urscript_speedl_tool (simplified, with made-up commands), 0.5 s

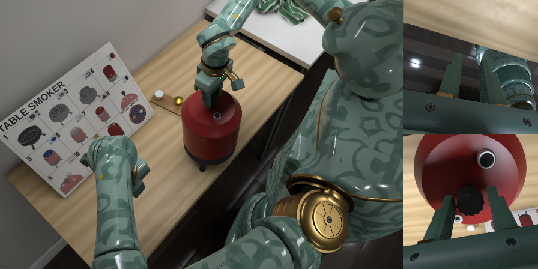R 36 700 542, 0 100 0, -59 0 -81, 42. L -166 739 266, 0 100 -1, 58 1 81, 22. Base. Camera 1812, 1 86 51, 100 -1 0

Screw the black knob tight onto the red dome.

right: speedl(in_tool([0.000, 0.001, 0.001, 0.00, 0.00, -0.05]), a=5)
right: rq_move(255)
left: speedl(in_tool([0.000, 0.000, 0.000, 0.00, 0.00, 0.00]), a=5)
left: rq_move(204)
set_base([0.000, 0.000, 0.000])
